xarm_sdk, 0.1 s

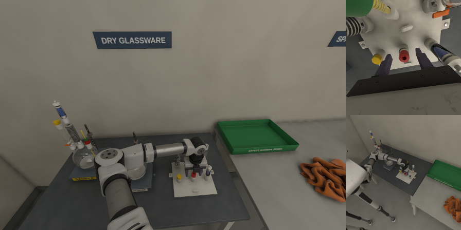R 664 -144 65, -1 0 -100, 1 -100 0, 64. Base. Camera 258 -5 742, 82 -5 -56, -6 -100 0
arm.set_servo_cartesian([664.2, -143.6, 65.3, 179.8, 0.6, 0.8])
arm.set_gripper_position(491)
base.move(0.0, 0.0, 0.0)

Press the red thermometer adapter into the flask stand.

arm.set_servo_cartesian([662.0, -146.5, 63.3, 179.8, 0.7, 0.8])
arm.set_gripper_position(182)
base.move(-0.1, -0.2, 0.0)
